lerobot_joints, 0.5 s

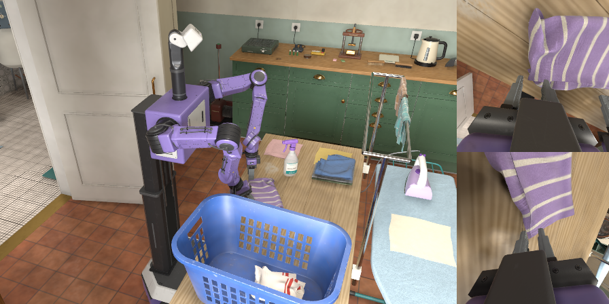R joints 105 0 31 117 -138 -54 59, 404 -34 839, 49 17 -85, 80 29 52, 23. L joints 104 39 39 125 -91 -58 123, 348 165 862, 1 0 -100, 34 -94 0, 40. Torso joints 842. Base. Camera 761 -1435 2032, -27 80 -53, 95 31 -1
{"right_j1.pos": 105.1, "right_j2.pos": -0.4, "right_j3.pos": 30.8, "right_j4.pos": 117.2, "right_j5.pos": -137.7, "right_j6.pos": -54.1, "right_j7.pos": 59.4, "right_grip.pos": 25, "left_j1.pos": 104.4, "left_j2.pos": 38.7, "left_j3.pos": 39.0, "left_j4.pos": 125.0, "left_j5.pos": -91.5, "left_j6.pos": -58.0, "left_j7.pos": 123.1, "left_grip.pos": 43, "t1.pos": 841.7, "forward.pos": 0.0, "left.pos": 0.0, "turn_left.pos": 0.0}

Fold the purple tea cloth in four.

{"right_j1.pos": 116.6, "right_j2.pos": -4.9, "right_j3.pos": 29.3, "right_j4.pos": 118.1, "right_j5.pos": -123.3, "right_j6.pos": -33.5, "right_j7.pos": 41.7, "right_grip.pos": 34, "left_j1.pos": 105.2, "left_j2.pos": 32.8, "left_j3.pos": 46.5, "left_j4.pos": 114.7, "left_j5.pos": -75.9, "left_j6.pos": -62.2, "left_j7.pos": 92.7, "left_grip.pos": 43, "t1.pos": 840.5, "forward.pos": 0.0, "left.pos": 0.0, "turn_left.pos": 0.0}
